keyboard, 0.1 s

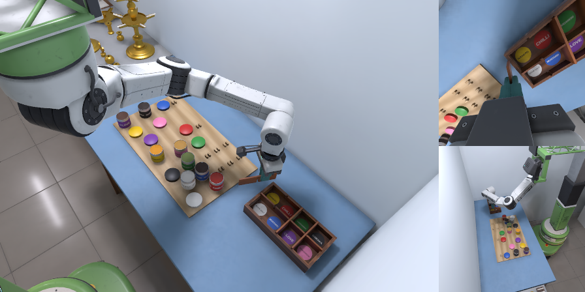R 168 818 535, -1 100 0, 22 0 -98, 4. Base. Camera 935, 2 78 63, 100 -3 0

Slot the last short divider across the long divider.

> d7 f2 s9 q4 x4
